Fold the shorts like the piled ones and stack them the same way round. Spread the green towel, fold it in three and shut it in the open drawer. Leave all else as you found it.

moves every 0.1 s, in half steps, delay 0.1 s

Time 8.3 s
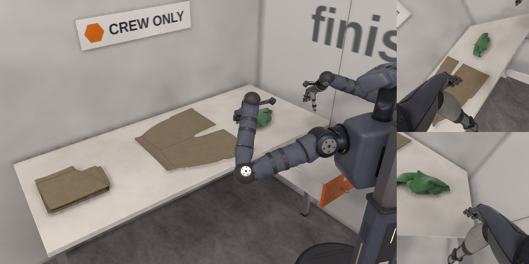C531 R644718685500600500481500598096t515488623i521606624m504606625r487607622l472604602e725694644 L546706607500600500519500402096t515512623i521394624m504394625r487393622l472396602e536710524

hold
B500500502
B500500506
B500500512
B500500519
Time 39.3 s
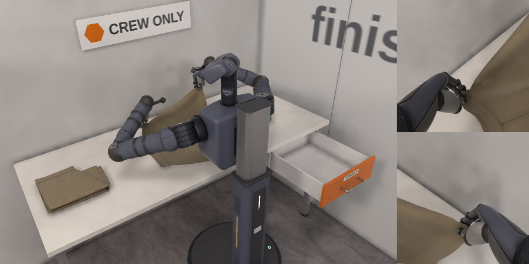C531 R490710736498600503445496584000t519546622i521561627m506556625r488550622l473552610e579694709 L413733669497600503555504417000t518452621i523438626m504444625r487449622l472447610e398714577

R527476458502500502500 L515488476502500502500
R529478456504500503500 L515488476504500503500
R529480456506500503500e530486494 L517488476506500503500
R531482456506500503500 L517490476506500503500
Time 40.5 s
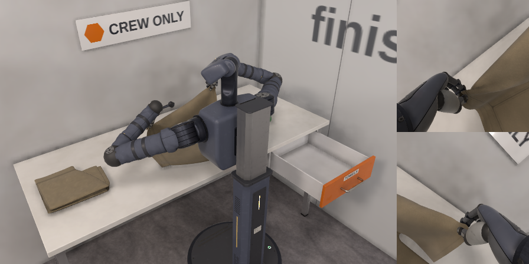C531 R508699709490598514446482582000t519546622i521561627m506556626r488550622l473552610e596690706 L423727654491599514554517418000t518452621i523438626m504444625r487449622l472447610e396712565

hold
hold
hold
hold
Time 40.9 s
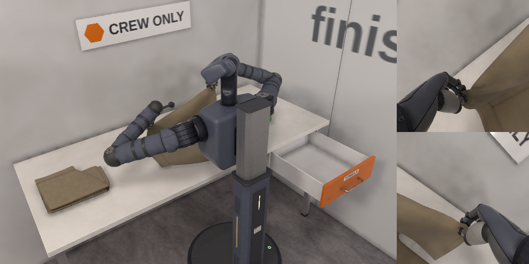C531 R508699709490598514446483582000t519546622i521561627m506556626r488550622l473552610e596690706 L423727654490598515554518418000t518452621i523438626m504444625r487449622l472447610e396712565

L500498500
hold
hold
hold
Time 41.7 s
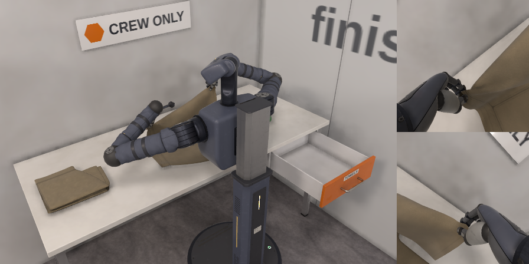C531 R508699710490598514446483582000t519546622i521561627m506556626r488550622l473552610e596690706 L423727654490598515554518418000t518452621i523438626m504444625r487449622l472447610e396712565

hold
hold
hold
hold
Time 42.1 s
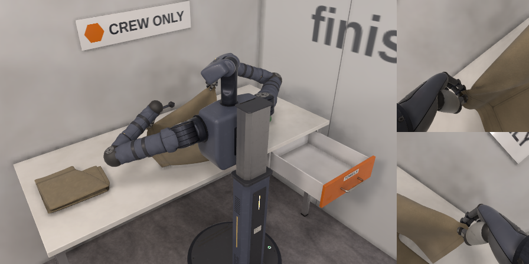C531 R508699710490598514446483582000t519546622i521561627m506556626r488550622l473552610e596690706 L423727654490598515554518418000t518452621i523438626m504444625r487449622l472447610e396712565

hold
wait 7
L498500500
R498498502 L498500502 B498500500
R497498504 L497500504 B497500500
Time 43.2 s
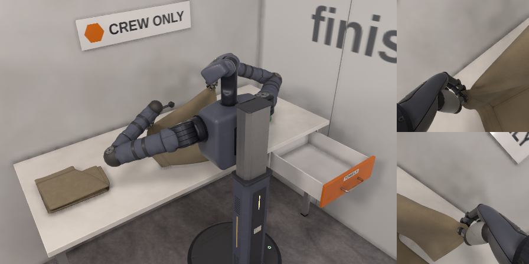C531 R508699710490599514446483582000t519546622i521561627m506556626r488550622l473552610e596690706 L422727655490598515554518418000t518452621i523438626m504444625r487449622l472447610e396712565

R497498504 L497498504 B496500500
R495500507 L495498507 B496500500
R493500509 L495500509 B495500500
R493500511 L493500511 B494500500
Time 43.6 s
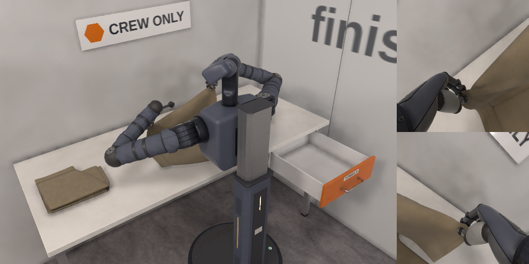C531 R508699710490598514446483582000t519546622i521561627m506556626r488550622l473552610e596690705 L422727655490598515554518418000t518452621i523438626m504444625r487449622l472447610e397712565

R493500511 L491500511 B493500500
R493498511 L491498511 B492500500
R492498513 L490498513 B491500500
R490498517 L490500515 B490500500
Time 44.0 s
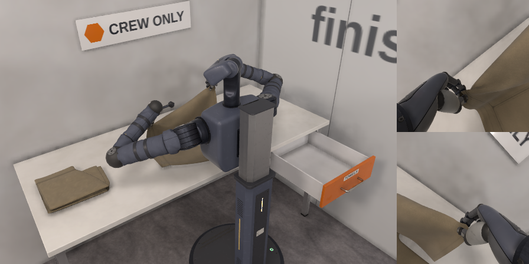C531 R508699710490599514446483582000t519546622i521561627m506556626r488550622l473552610e596690703 L422727655490598514554517418000t518452621i523438626m504444625r487449622l472447610e399712564

R488500518 L488500518 B489500500
R486500518 L488498518 B489500500
R486500518 L486498518 B488500500
R487500522 L484500520 B487500500
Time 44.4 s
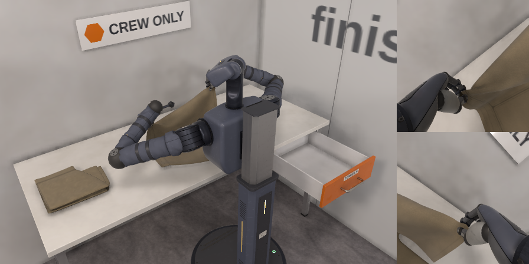C531 R507699710490599514446483582000t519546622i521561627m506556626r488550622l473552610e597691699 L422727655490598514554517418000t518452621i523438626m504444625r487449622l472447610e402713562

R487498522 L485500522 B487500500
R487498522 L487498522 B486500500
R485500524 L485500524 B486500500
R483500524 L483500524 B485500500
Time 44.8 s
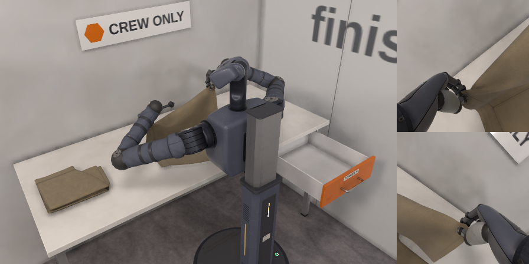C531 R507699710490599514446483582000t519546622i521561627m506556626r488550622l473552610e598691695 L422727655490598514554517418000t518452621i523438626m504444625r487449622l472447610e405713560

R483498524 L483500524e500494514 B485500500
R483498524 L483500524 B484500500
R483498526e490496503 L481498526 B484500500
R483500526e488494501 L481498526 B483500500
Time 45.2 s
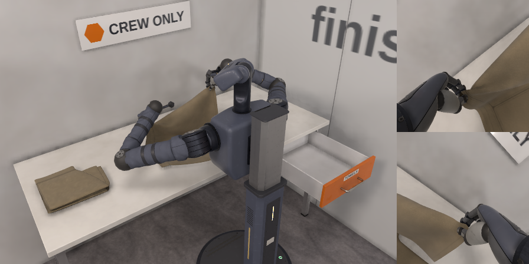C531 R507699710490599514446483582000t519546622i521561627m506556626r488550622l473552610e598691690 L422727655490598514554517418000t518452621i523438626m504444625r487449622l472447610e409712558

R481498526 L481498526 B483500500
R481498526 L481500526 B483500500
R481502528 L481502526 B483500500
R479498529 L481498528 B483500500
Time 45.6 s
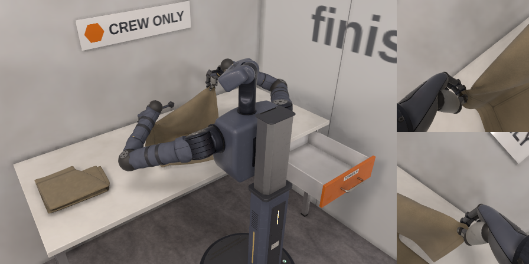C531 R507699710490599514446483582000t519546622i521561627m506556626r488550622l473552610e599691685 L422727655490599514554517418000t518452621i523438626m504444625r487449622l472447610e414711556

R481498528 L481498528 B483500500
R483498528 L481498528 B483500500
R481498528 L481498526 B483500500
R481500528 L481500526 B483500500
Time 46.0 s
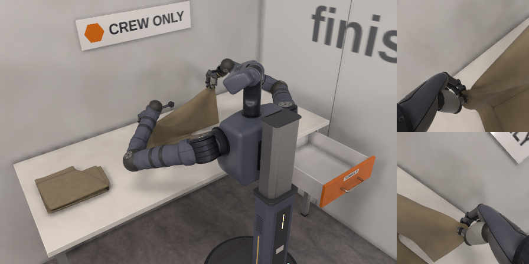C531 R507699710490599514446483582000t519546622i521561627m506556626r488550622l473552610e598691679 L422727655490599514554517418000t518452621i523438626m504444625r487449622l472447610e419711554

R481500526 L481500526 B483500500
R483498526 L481498526 B484500500
R483498526 L481498526 B484500500
R483500526 L481500526 B484500500
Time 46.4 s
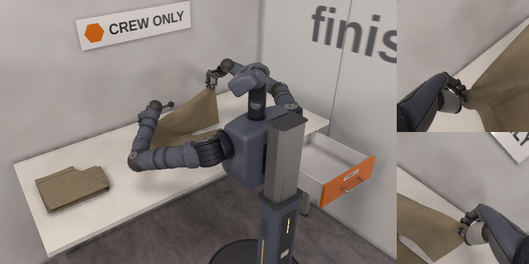C531 R507699710490599514446483582000t519546622i521561627m506556626r488550622l473552610e598690674 L422727655490598514554517418000t518452621i523438626m504444625r487449622l472447610e425711553

R483500524 L483500526 B484500500
R483498524 L483498524 B485500500
R485498524 L485498522 B486500500
R485500522 L485500522 B486500500
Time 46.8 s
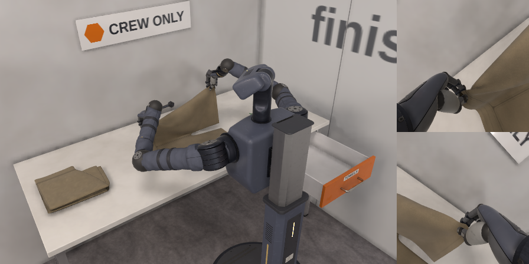C531 R507699710490599514446483582000t519546622i521561627m506556626r488550622l473552610e597690668 L422727655490598514554517418000t518452621i523438626m504444625r487449622l472447610e430710552

R485500522 L485500522 B486500500
R486498520 L486498520 B487500500
R488498520 L486498518 B488500500
R486500518 L488500518 B489500500
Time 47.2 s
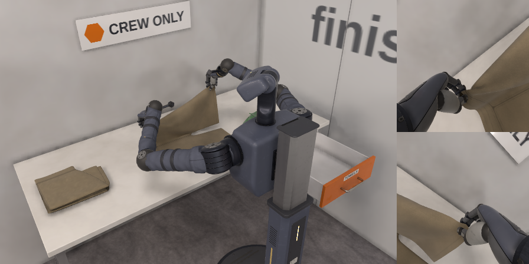C531 R508699710490599514446483582000t519546622i521561627m506556626r488550622l473552610e596689663 L422727655490598514554517418000t518452621i523438626m504444625r487449622l472447610e435709551

R488500518 L488500518 B490500500
R490498517 L488500516 B490500500
R490498515 L490498515 B491500500
R491498511 L492498513 B492500500
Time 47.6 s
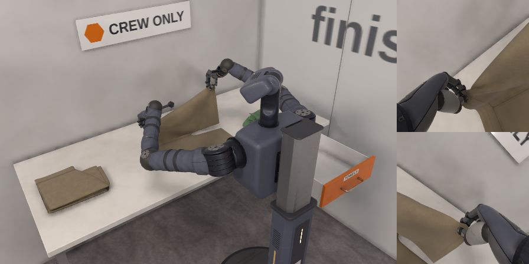C531 R507700710490599514446483582000t519546622i521561627m506556626r488550622l473552610e595689659 L422727655490598514554517418000t518452621i523438626m504444625r487449622l472447610e439708551

R493498511 L491500511 B492500500
R493500511 L493500511 B493500500
R495498509 L495498509 B495500500
R495500507 L495498507 B496500500
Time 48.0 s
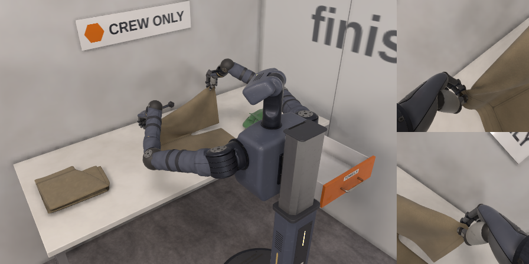C531 R507699710490599514446483582000t519546622i521561627m506556626r488550622l473552610e594688656 L422727655490598514554517418000t518452621i523438626m504444625r487449622l472447610e442707550

R495500507 L495500505 B496500500
R497500504 L497500504 B497500500
B498500500
R500498500
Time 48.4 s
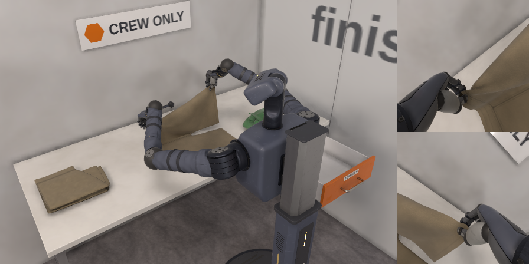C531 R507699710490599514446483582000t519546622i521561627m506556626r488550622l473552610e594688654 L422727655490598514554517418000t518452621i523438626m504444625r487449622l472447610e443707550

hold
L498500500
R500500500
hold
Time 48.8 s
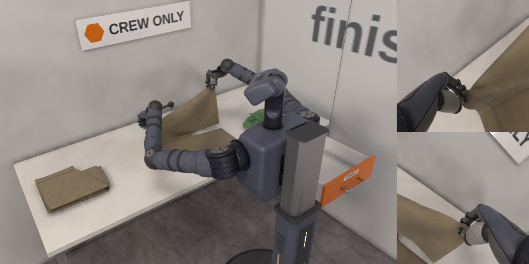C531 R507699710490598514446483582000t519546622i521561627m506556626r488550622l473552610e594687654 L422727655490598514554517418000t518452621i523438626m504444625r487449622l472447610e444707550

hold
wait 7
R502500496 L502500498
R514504480504500503500 L509502489504500503500
R526510463509500505500 L515506478509500505500
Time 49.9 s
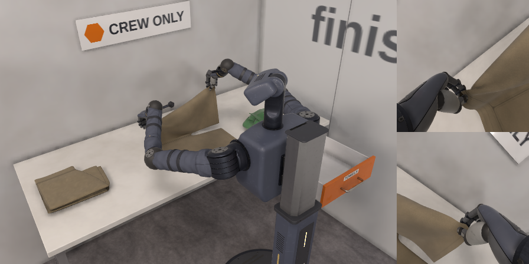C531 R507700710490598514446483582000t519546622i521561627m506556626r488550622l473552610e594688654 L422727655490598515554518418000t518452621i523438626m504444625r487449622l472447610e444707550

R533512454509500507500 L519506474509500505500
R530514452509500507500 L517506474509500507500
R529518454509500505500 L515510476511500507500
R529520454509498505500 L515512476511500505500
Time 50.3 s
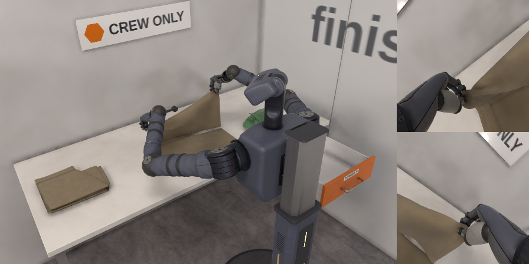C531 R513702701486597521447474581000t519546622i521561627m506556626r488550622l473552610e606694655 L426728650485597521553526419000t518452621i523438627m504444625r487449622l472447610e441711543

R529520454509498505500 L515512476509500505500
R529520456509500507500 L517510476509500505500
R527522458509500507500 L515512478509500505500
R525524459509500505500 L513514478509500507500
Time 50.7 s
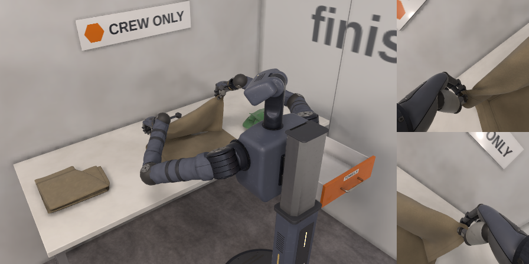C531 R519707691481594528448466578000t519546622i521561627m506556626r488550622l473552610e617699653 L429731645481594528552534421000t518452621i523438627m504444625r487449622l472447610e440716535

R525526459509500505500m499486493 L513514478509498507500
R525528459509500505500 L514514480509500505500
R525530461509500505500t503534478 L514516480509500505500
R523532461507500505500r500499500l500499500 L513516478509500505500
